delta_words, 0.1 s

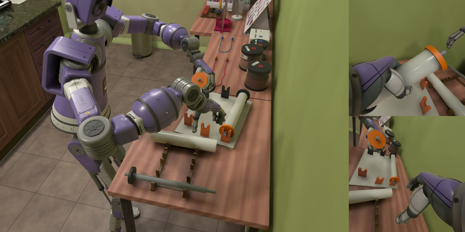R 108 717 826, 0 100 0, 81 0 58, 83, tips 15 -2 124, 21 95 125, 4 95 125, -13 96 122. L 122 782 1141, -22 77 -60, -94 0 34, 14, tips 15 -31 122, 20 -64 123, 5 -56 122, -12 -62 119. Base. Camera 954, 0 64 77, 100 1 0

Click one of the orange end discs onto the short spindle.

R left 1 down 2 near 4 tipaway 0 close 1t500500500i500500500m500500500r500500500 L left 4 down 8 away 10 tipaway 9 cw 1 tipright 4 close 13t503479493i501516495m500501499r499502499 B500500500
